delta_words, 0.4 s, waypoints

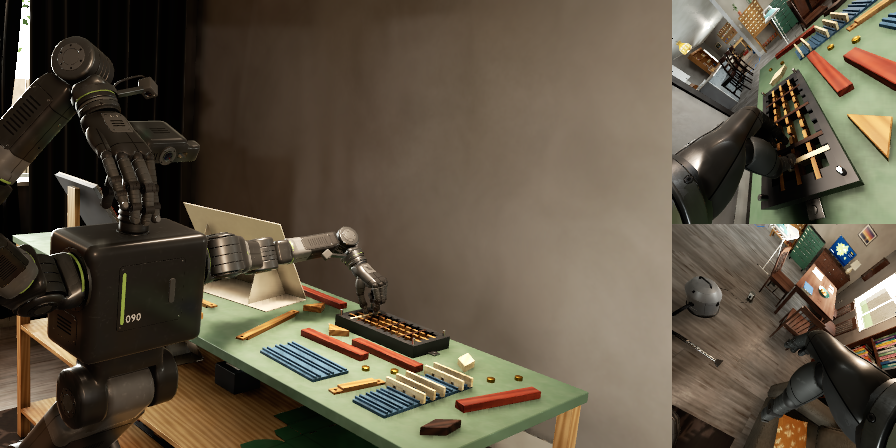R -286 209 1090, 0 100 0, 73 0 -68, 96, tips 15 -12 123, 21 106 124, 4 106 125, -13 107 122, -28 104 102. L 149 659 2126, 11 99 -10, -73 15 66, 7, tips 16 -31 124, 15 -63 126, 7 -43 75, -10 -40 66, -21 -39 60. Base. Camera 1572, 1 19 98, 100 -7 0

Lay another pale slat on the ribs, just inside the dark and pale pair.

R left 1t500500500 L right 2 up 53 near 24 cw 5 open 1t499502501i500499500m500500500r500500499l500500500 B500500500
